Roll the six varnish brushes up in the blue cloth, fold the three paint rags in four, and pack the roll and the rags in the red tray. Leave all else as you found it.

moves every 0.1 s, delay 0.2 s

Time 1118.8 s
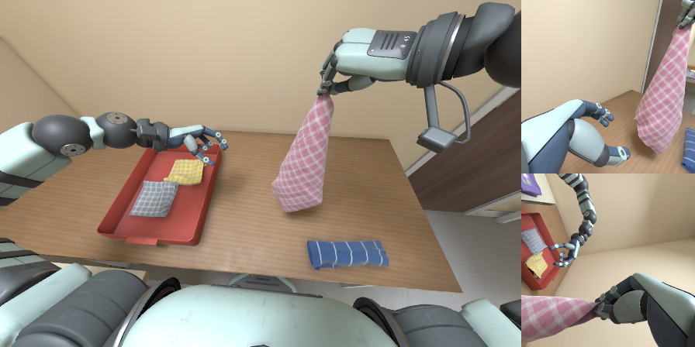C555 R528538320480578560411460523000t515534605i521542605m504532602r492536546e613531249 L472583323570564468458501409045t513490605i520432605m505431605r492466555e379557264 E505555

R501499500499495498500 L507511505499493495500
R500499499499495499500 L508512505499492495500
R500499499498494499500 L509512505499492495500
R501500499498493498500 L510513506499492494500
R501499499499494498500 L510514506499492494500
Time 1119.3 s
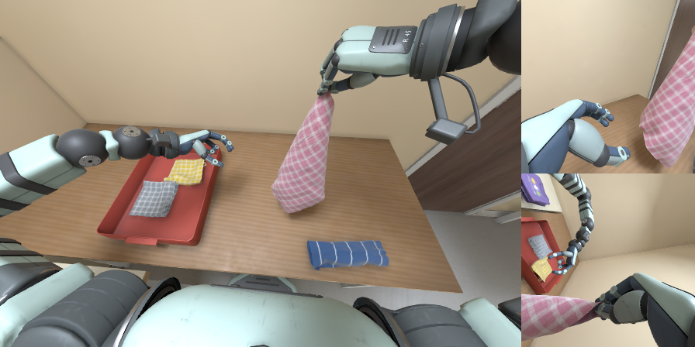C555 R528537320477579557409462516000t515534605i521541605m504532602r492536546e613531250 L476588326578558475469501405045t513489605i520432605m505431605r492466555e379559265 E505555

R500499499498494498500 L509514507499492494500
R500499499498493498500 L509514506499492494500
R500499499499494498500 L510513506499492495500e503507511
R501499499499494498500 L510513506499492495500e504507512
R501499499498494498500 L509513505499493495500
